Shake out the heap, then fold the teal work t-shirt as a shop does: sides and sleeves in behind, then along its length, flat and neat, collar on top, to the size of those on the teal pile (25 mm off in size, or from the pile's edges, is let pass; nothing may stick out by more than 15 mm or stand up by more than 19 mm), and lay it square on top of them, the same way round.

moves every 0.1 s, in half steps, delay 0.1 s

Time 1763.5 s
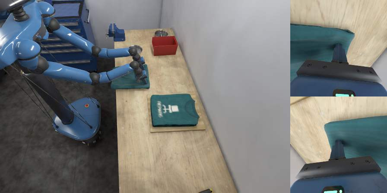C554 R505778481542591504410542490000e407735452 L501778523542591504590458511000e398732528

R521506501500500496500 L519506502500500496500
R521506501500500496500 L520506504500500496500
R521506501500500496500 L520506504500500496500
R518506500500500496500 L519506502500500496500
R513506498501500497500
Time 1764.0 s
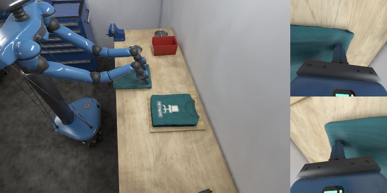C554 R510778482546589505412546490000e408733453 L505778524546589505588454510000e399730528

L505506502
hold
hold
L503506501
R502498499 L503498501
R500484500 L500482500502500499500
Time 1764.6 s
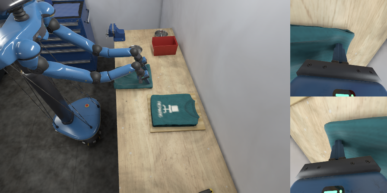C554 R511778482547588506412547490000e409733452 L507778524547588505588453510000e400729528

R496464497501500497500 L494462501
R488444495 L487444500499500498500
R476438492501502497510 L476438501498500496510
R464442491503502496507 L463442502497500495507
R454450487505500496508 L453450503497500495508
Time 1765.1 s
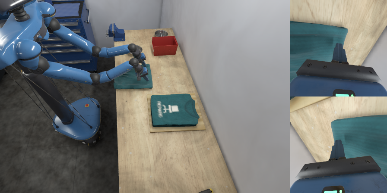C554 R508766480549587506413549491000e407735452 L503766524549587505587451510000e397733528

R447456482505500497500 L444454505496500495500
R443458479505500497510 L440458505496500497500
R439460481505500496500 L437462504496500497506
R438464481504500498500 L436464505496500497505
R438468483503500501500 L437466504496500497500
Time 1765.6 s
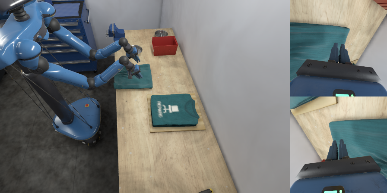C554 R492754475552585510416553493010e398745448 L487754525553585502584447512011e388743530

R439470485503500501500 L436470502496500500500
R437472484504500500500 L435474503
R444476485503500501503 L441478502498500501500
R456484488503500501500 L453484500498500501500
R472490493 L471490501498500501503
